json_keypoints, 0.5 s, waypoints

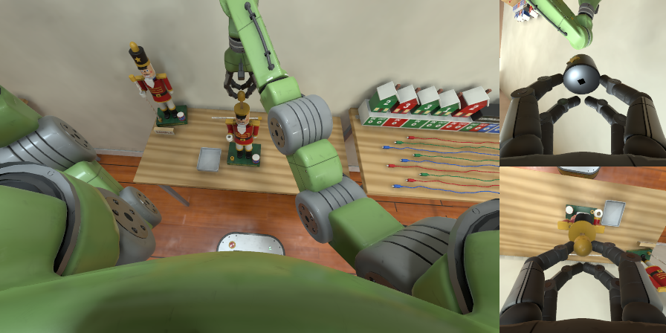R 590 75 423, 0 3 -100, -14 99 3, 19, tips 18 -17 146, 18 18 146, -18 6 142, -18 -5 142. L 433 234 830, 74 -61 -30, 58 79 -20, 51, tips 18 32 147, 18 -36 147, -18 -11 142, -18 11 142. Base. Camera 95 7 882, 43 3 -90, 8 -100 0
{"right": {"points": [590.3, 71.7, 542.7, 592.7, 55.7, 422.2, 587.2, 94.3, 423.3], "thumb": [18.3, -17.0, 146.1], "index": [18.4, 18.0, 145.9], "middle": [-18.4, 5.6, 141.9], "ring": [-18.4, -5.4, 142.0]}, "left": {"points": [344.6, 307.5, 865.3, 453.5, 262.8, 822.5, 412.3, 206.1, 836.6], "thumb": [18.3, 31.5, 146.6], "index": [18.4, -35.9, 146.7], "middle": [-18.4, -10.6, 142.0], "ring": [-18.4, 11.1, 142.4]}, "base": [0.0, 0.0, 0.000]}

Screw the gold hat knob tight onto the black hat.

{"right": {"points": [585.9, 60.9, 542.3, 581.7, 52.9, 422.0, 593.4, 74.2, 422.6], "thumb": [18.3, -3.9, 141.4], "index": [18.4, -1.7, 138.4], "middle": [-18.4, -1.2, 139.2], "ring": [-18.4, 1.5, 139.3]}, "left": {"points": [344.3, 307.4, 865.6, 448.9, 257.0, 824.1, 416.1, 211.8, 835.5], "thumb": [18.3, 17.8, 143.5], "index": [18.4, -16.3, 142.3], "middle": [-18.4, -10.1, 141.9], "ring": [-18.4, 11.0, 142.4]}, "base": [-0.1, 0.0, 0.000]}
